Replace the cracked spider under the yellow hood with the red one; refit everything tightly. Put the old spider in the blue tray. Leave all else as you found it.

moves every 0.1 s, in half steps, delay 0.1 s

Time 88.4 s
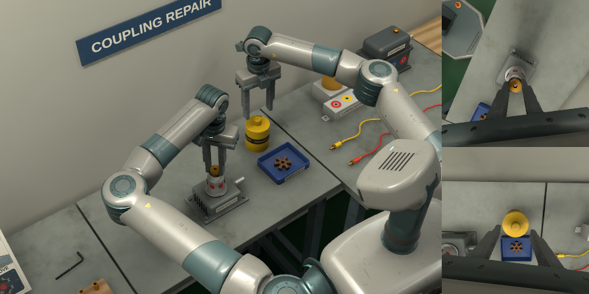C546 R515805587500600500589500546070e590744547 L482807529500600500406500534028e436748458

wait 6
L504498499
hold
hold
L503498499500500500510
L503498499500500500509
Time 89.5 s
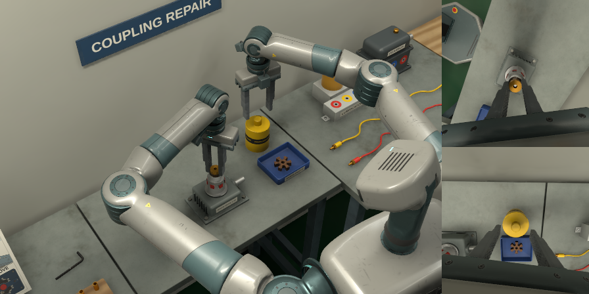C546 R515805587500600500589500546070e590744547 L482807529500600500407500537028e436748458

hold
hold
L503498499500484500500
L503498499500442500500
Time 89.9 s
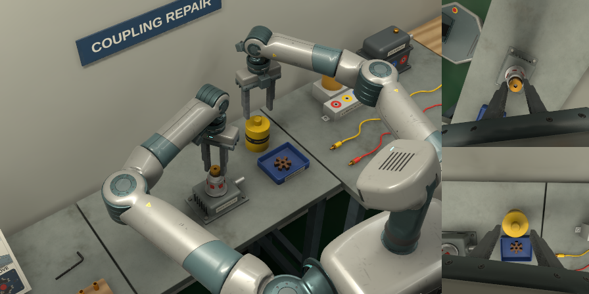C546 R515805587500600500589500546070e590744547 L483807529500600500407500537037e436748458

L503498499500402500500
L501498498500378500500e503494503
L501498498500372500500
L501498498500370500500
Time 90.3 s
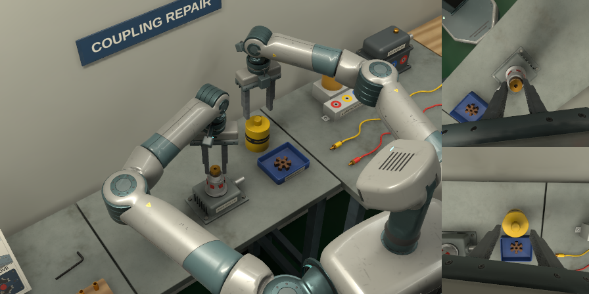C546 R515805587500600500589500546070e590744547 L483807529500600500400500490037e436748458

L501498496500368500500
L501500496500368500500e500498500
L503498499500370500500
L503498499500370500500
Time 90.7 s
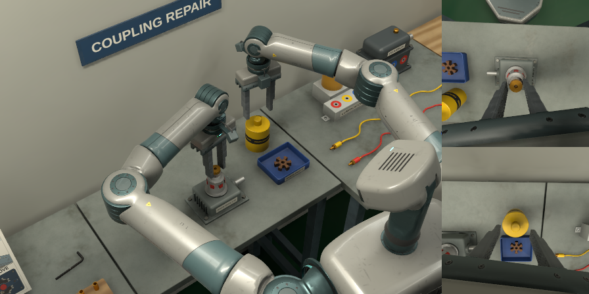C546 R515805587500600500589500546070e590744547 L483807529500600500438500422037e436747458

L503498499500370500500
L501498498500370500500e503494503
L501498498500370500500
L501498498500370500500
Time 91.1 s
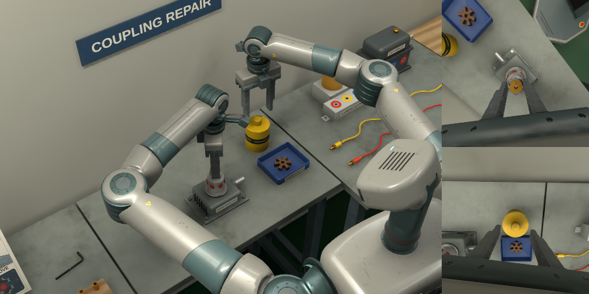C546 R515805587500600500589500546070e590744547 L483807529500600500512500401037e436746458

L503498499500368500500
L503498499500368500500e503494503
L503498499500370500500
L501496498500370500500
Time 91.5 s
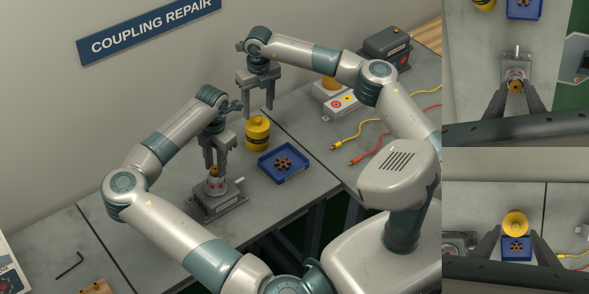C546 R515805587500600500589500546070e590744547 L483807529500600500580500440037e436745458

L501498496500370500500e506492506
L501498498500370500500
L503498499500370500500
L503496499500370500500
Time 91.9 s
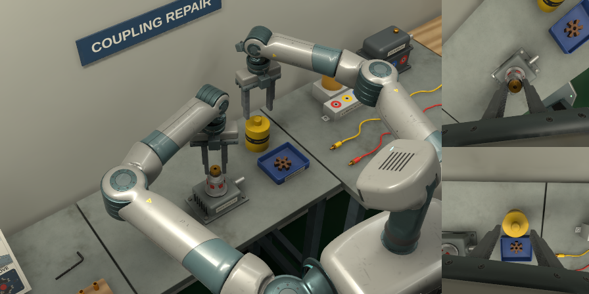C546 R515805587500600500589500546070e590744547 L482807529500600500599500515037e436743457

L503498499500368500500e502492501
L501498498500368500500
L501498498500370500500
L501498496500370500500
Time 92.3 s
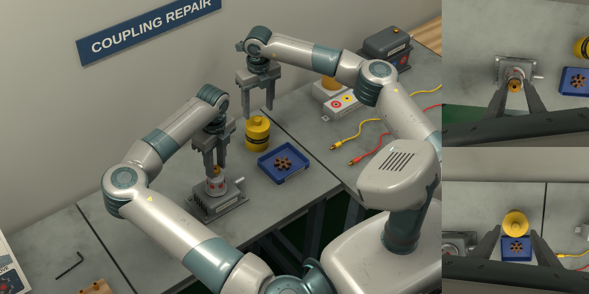C546 R515805587500600500589500546070e590744547 L483807529500600500558500582037e437741458

L503498499500370500500e502492501
L503498499502370501500
L503498499502386501500
L503498497500426500500
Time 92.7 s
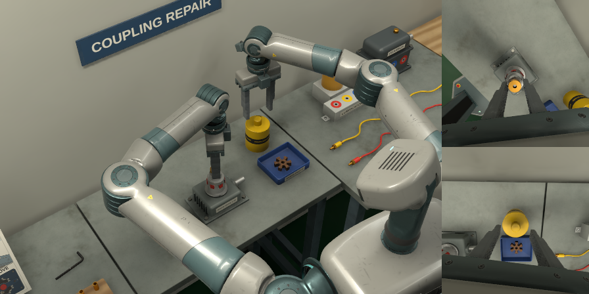C546 R515805587500600500589500546070e590744547 L482807529500600500482500598037e437739458

hold
L501498498
L501498498502500501463
hold
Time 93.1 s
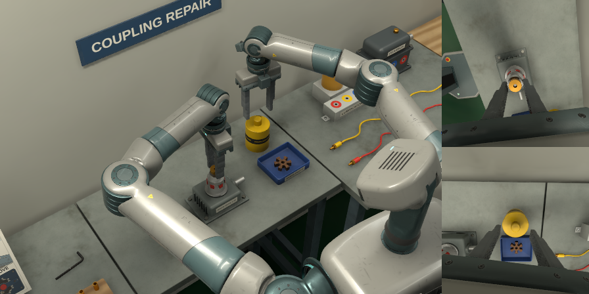C546 R515805587500600500589500546070e590744547 L483807529500600500451500587037e437739458

hold
L501498498500500500500
L501498498500516500500
L501498498500558500500e501506503
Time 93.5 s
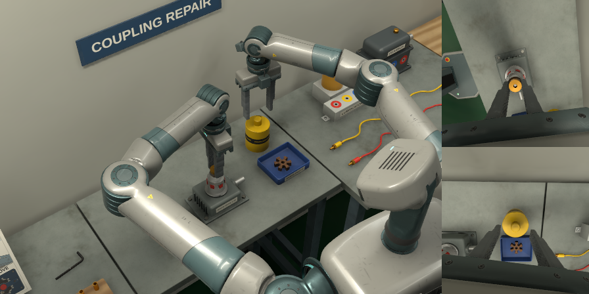C546 R515805587500600500589500546070e590744547 L483807529500600500452500588029e437739457

L501498498500598500500
L501498498500622500500
L500498500500628500500e503510505
L500498500500630500500
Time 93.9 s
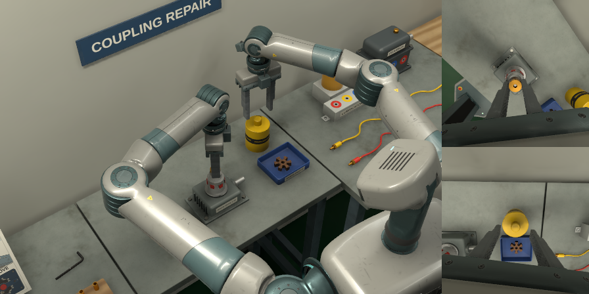C546 R515805587500600500589500546070e590744547 L483807529500600500497500600029e436740457

L502498501500630500500
L502498501500630500500
L501498503500630500500e501510503
L501498503500632500500
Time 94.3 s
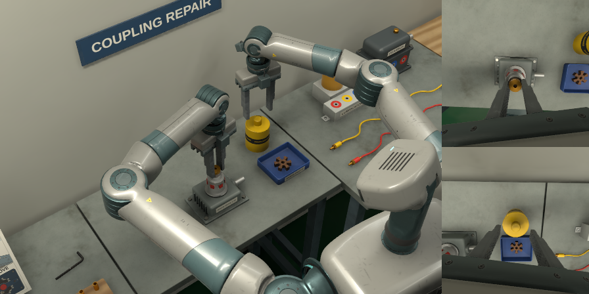C546 R515805587500600500589500546070e590744547 L483807529500600500576500565029e436742457

L501498503500632500500
L503498503502632501500
L503498503502630501500e501508503
L503498503502630501500
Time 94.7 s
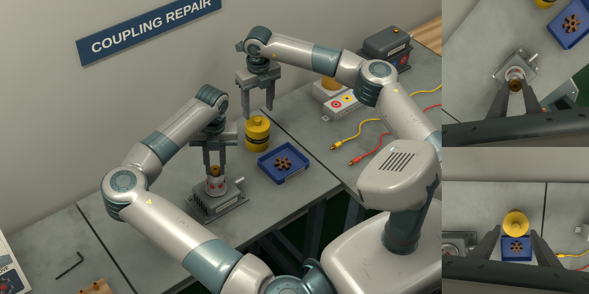C546 R515805587500600500589500546070e590744547 L482807528500600499599500490029e436744458

L503498503502630501500
L505498504500630500500e504506506
L506498502501632498500
L506498502501632498500
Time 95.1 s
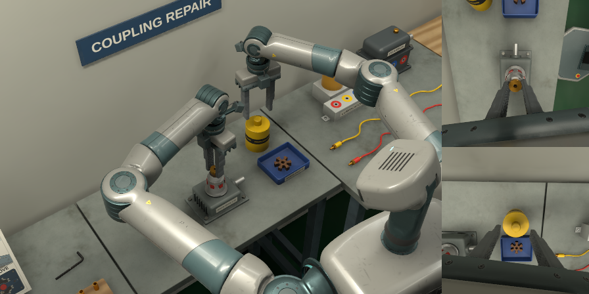C546 R515805587500600500589500546070e590744547 L482807529499600500562500422029e436745458

L506498502501632498500
L506498502500630500500e504506506
L506498500500630500500
L506498500500630500500
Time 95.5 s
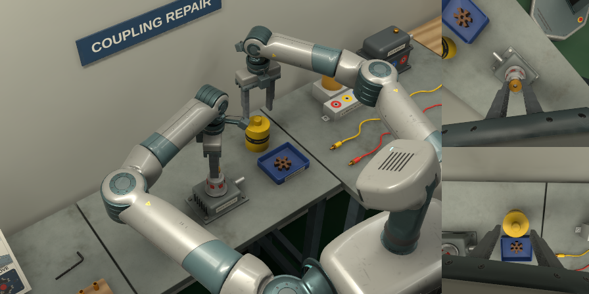C546 R515805587500600500589500546070e590744547 L482807529499600500487500401029e436746458

L506498500500632500500
L507498498500632500500e506508508
L507498498500632500500
L507498498498630499500
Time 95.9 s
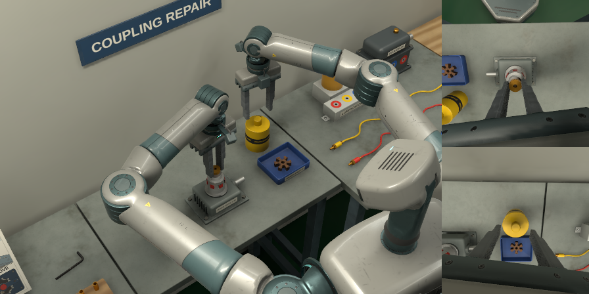C546 R515805587500600500589500546070e590744547 L482808529500600501420500440029e436747458

L505498497498630499500e504506506
L505498497500630500500
L505498497500614500500
L503498497500574500500
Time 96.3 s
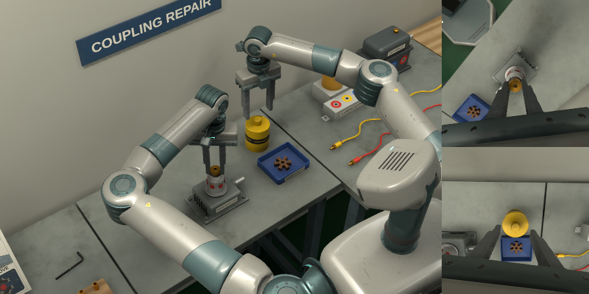C546 R515805587500600500589500546070e591744547 L482808529500600500401500515029e436748458

L503498497500534500500
hold
hold
hold
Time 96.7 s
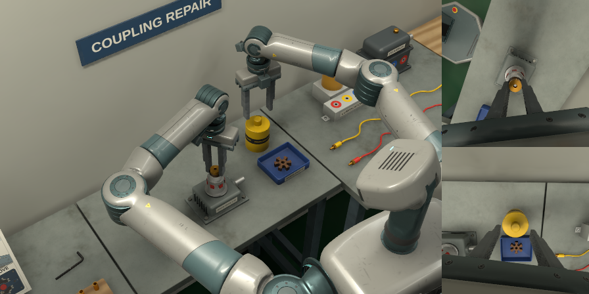C546 R515805587500600500589500546070e591744547 L482808529500600500407500537029e436748458

L503498497500500500510
L503498497500500500508
hold
hold
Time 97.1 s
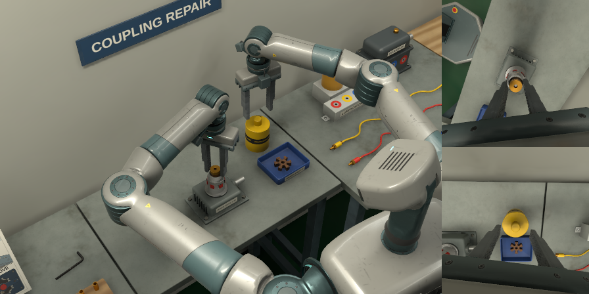C546 R515805587500600500589500546070e591744547 L483807529500600500407500538037e436748458

L500498500500482500500
L500498500500442500500e503496503
L503498499500402500500
L503498499500378500500
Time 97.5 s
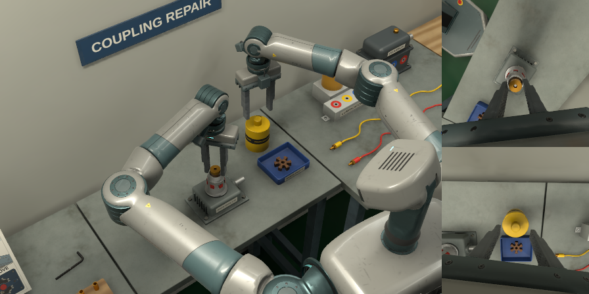C546 R515805587500600500589500546070e590744547 L482808529500600500402500519037e436748458

L503498499500372500500
L501498498500370500500e503492503
L501498498500370500500
L501496498500368500500
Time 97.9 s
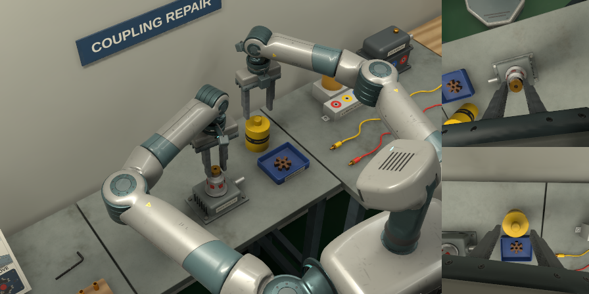C546 R515805587500600500589500546070e590744547 L483808529500600500417500444037e436747458

L503498497500368500500
L503498497500370500500
L503500497500370500500e503494503
L501498498500370500500
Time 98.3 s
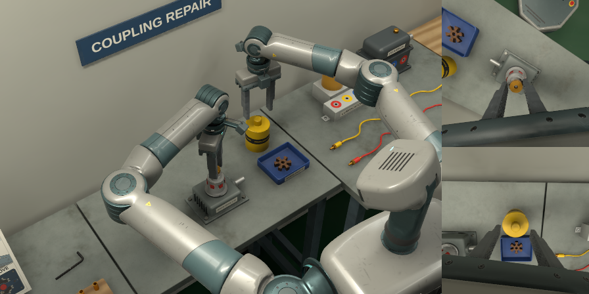C546 R515805587500600500589500546070e590744547 L483808529500600500482500402037e436746458

L501498498500370500500
L501498498500370500500
L501498498500370500500e504498506
L503498499500368500500
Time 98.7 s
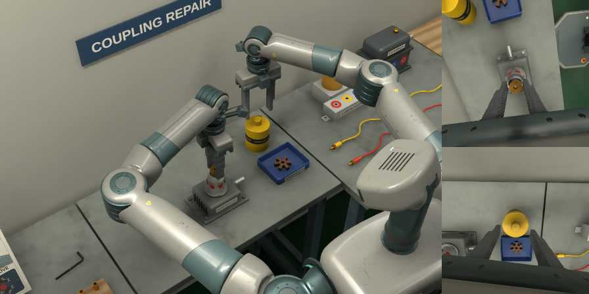C546 R515805587500600500589500546070e590744547 L483808529500600500558500419037e436745458

L503496499500368500500e506490506
L503498499500370500500
L501498498500370500500
L501498498500370500500e503494503
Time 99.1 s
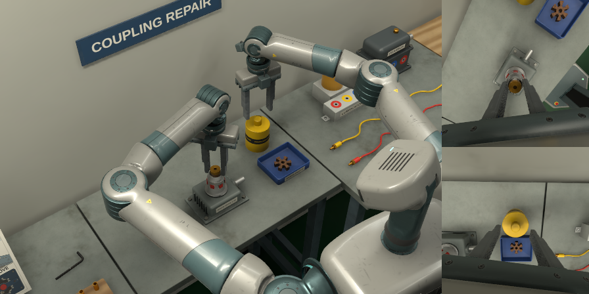C546 R515805587500600500589500546070e590744547 L483808529500600500599500485037e436744458

L501498498500370500500
L503498499500370500500
L503498499500368500500e502494501
L503498499500368500500
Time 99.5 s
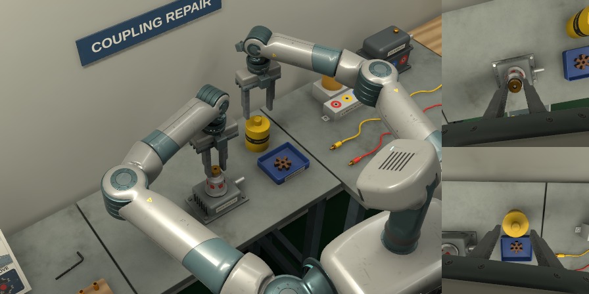C546 R515805587500600500589500546070e590744547 L483808529500600500580500561037e436742458

L501496498500370500500
L501498496500370500500
L501498498502370501500e502492501
L503498499502370501500
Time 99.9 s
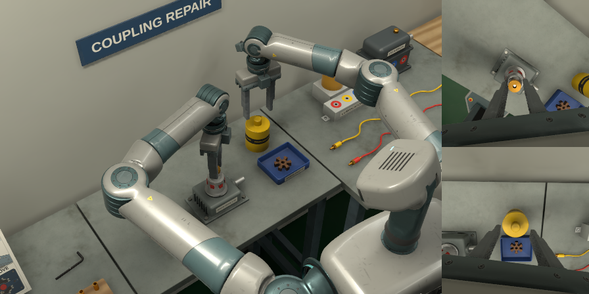C546 R515805587500600500589500546070e590744547 L483807529500600500522500598037e437741458

L503498499502386501500
L503498497501426498500
hold
L501498498500492500500
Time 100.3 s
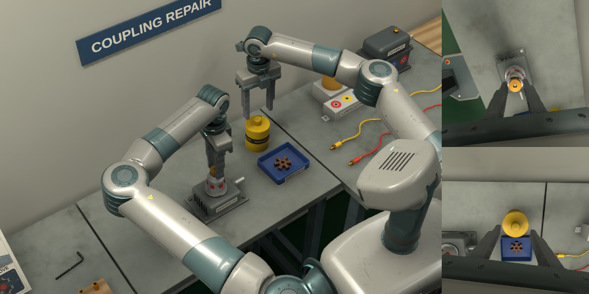C546 R515805587500600500589500546070e590744547 L483808529500600500453500588037e437740457

L501498498500500500463
hold
hold
hold
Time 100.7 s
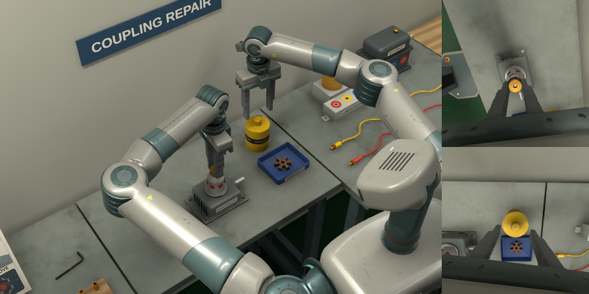C546 R515805587500600500589500546070e590744547 L483808529500600500452500587029e436740457

L503498499500516500500
L503498499500558500500e504502506
L503498499500598500500
L503498499500622500500
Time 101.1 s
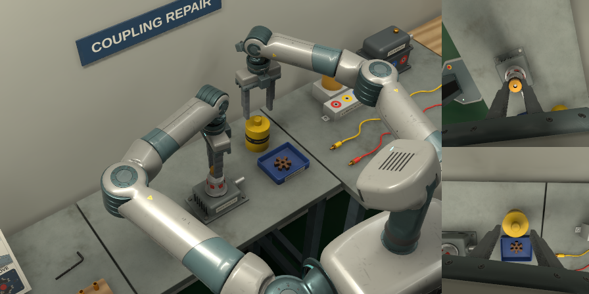C546 R515805587500600500589500546070e590744547 L483808529500600500470500595029e437740457

L502498501500628500500
L502498501500630500500e503510505
L502498501500630500500
L502498501500630500500
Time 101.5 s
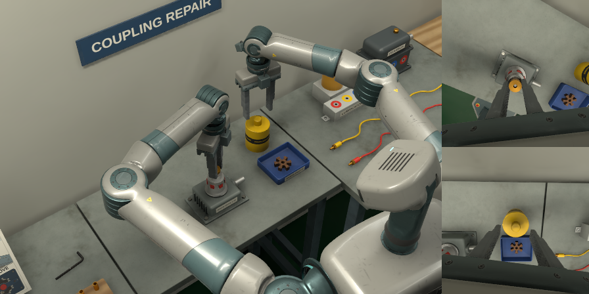C546 R515805587500600500589500546070e590744547 L483808529500600500545500589029e436742457

L502498501500630500500
L502498501500632500500e501508503
L501498503500632500500
L503498503502632501500
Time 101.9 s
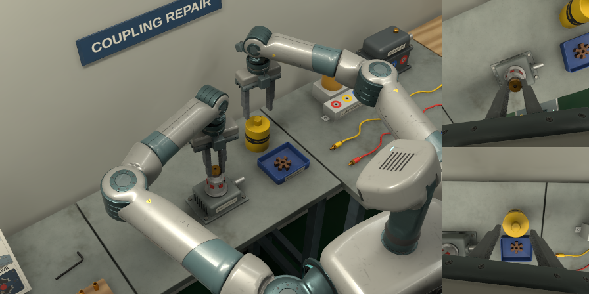C546 R515805587500600500589500546070e590744547 L482808529500600500596500530029e436743457

L503498503502630501500
L503498503502630501500e501508503
L504498501502630501500
L506498502500632500500
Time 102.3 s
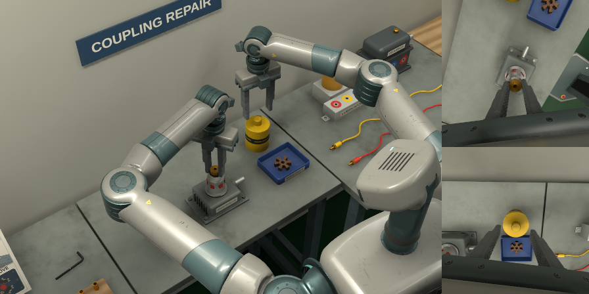C546 R515805587500600500589500546070e590744547 L482808529500600500588500452029e436744458

L506498502500632500500
L506498502500632500500e504506506
L506498502501630498500
L506498502501630498500
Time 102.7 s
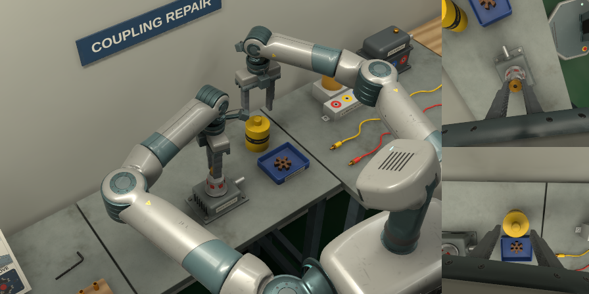C546 R515805587500600500589500546070e590744547 L482808529499600500527500404029e436746458

L506498500501630498500
L506498500500632500500e504506506
L506498500500632500500
L506498500500632500500
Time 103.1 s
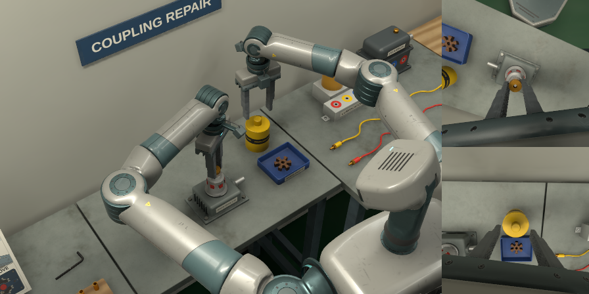C546 R515805587500600500589500546070e590744547 L482808529499600500459500409029e436747458

L507498498498630499500
L505498497498630499500e506506508
L505498497498630499500
L505498497500632500500
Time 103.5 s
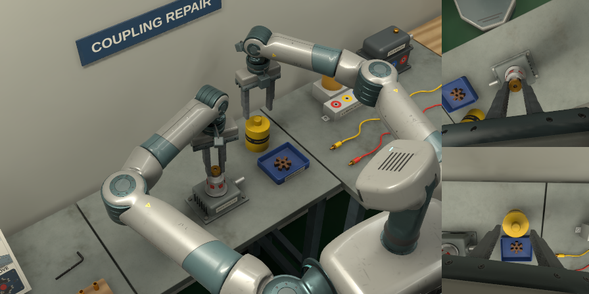C546 R515805587500600500589500546070e590744547 L482808529500600500403500476029e436748458

L505498497500614500500
L505498497500574500500
hold
hold
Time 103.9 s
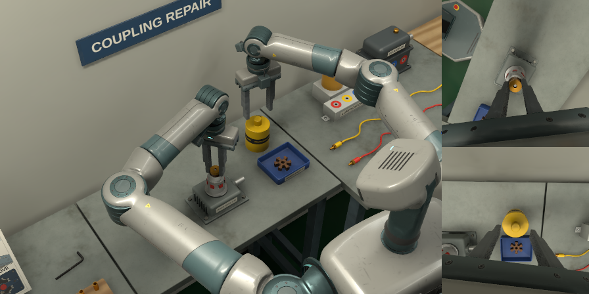C546 R515805587500600500589500546070e591744547 L482808529500600500407500536029e436749458

L503498499
hold
L503498499500500500510
L503498499500500500508
hold
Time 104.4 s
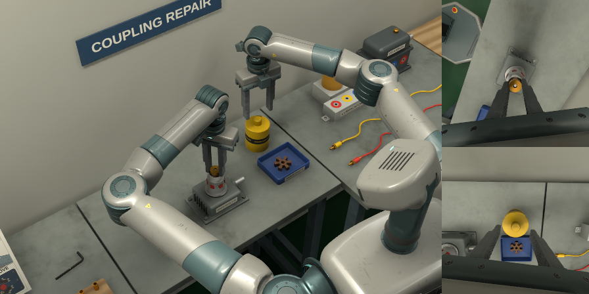C546 R515805587500600500589500546070e591744547 L482808529500600500407500538029e436749458

hold
L501498496500482500500e503494503
L501498496500442500500
L501498498500402500500
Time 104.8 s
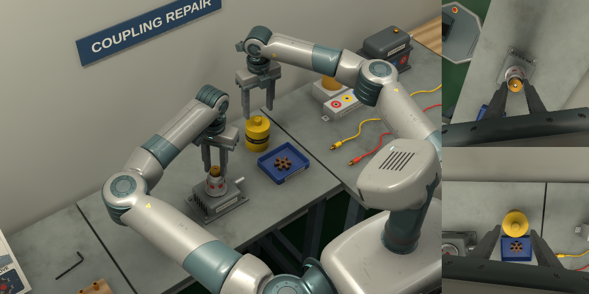C546 R515805587500600500589500546070e591744547 L483808529500600500406500535037e436749458

L503496499500378500500
L503498499500370500500e503494503
L503498499500370500500
L501498498502370501500
